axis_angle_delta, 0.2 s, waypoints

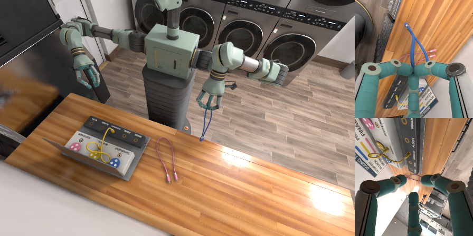R 400 -302 213, 47 55 -69, -86 47 -20, 29, tips 0 -22 147, 19 11 146, -20 11 147. L 380 298 291, 33 4 -94, 52 82 22, 4, tips 0 8 133, 9 -6 134, -9 -5 134. Base. Camera 833 262 866, -52 -11 -85, -32 94 8

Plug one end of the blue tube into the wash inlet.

right position: 0.0 0.0 0.0; gripper: 2.8; thumb: 0.0 0.0 0.0; index: 0.0 0.0 0.0; middle: 0.0 0.0 0.0
left position: -0.1 -8.9 -0.2; rotation: 0.06 -0.06 -1.00 16.1; gripper: 0.0; thumb: 0.0 -1.0 -0.7; index: -1.3 0.8 -1.1; middle: 1.3 0.8 -1.1
base: 0.0 0.0 0.0
